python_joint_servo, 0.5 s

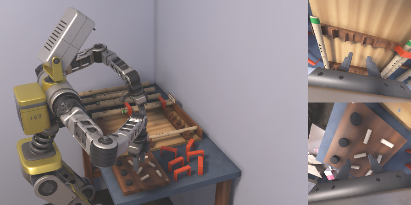R joints 122 90 -132 136 -97 83 -83, 282 -327 65, 0 0 -100, 77 64 0, 52. L joints 100 13 -102 96 -95 77 -102, 452 -11 112, 24 -3 -97, 11 99 0, 42. Torso joints 363. Base. Camera -226 -1457 988, 41 79 -45, 89 -46 0
right.servo_j([2.121, 1.563, -2.305, 2.366, -1.700, 1.441, -1.456])
right.gripper.move(0.052)
left.servo_j([1.743, 0.234, -1.772, 1.683, -1.657, 1.337, -1.779])
left.gripper.move(0.042)
torso.move(0.363)
base.move(0.000, 0.000, 0.000)

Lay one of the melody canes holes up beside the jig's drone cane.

right.servo_j([2.121, 1.562, -2.305, 2.366, -1.701, 1.442, -1.454])
left.servo_j([1.777, 0.633, -1.811, 1.950, -1.601, 1.343, -1.932])
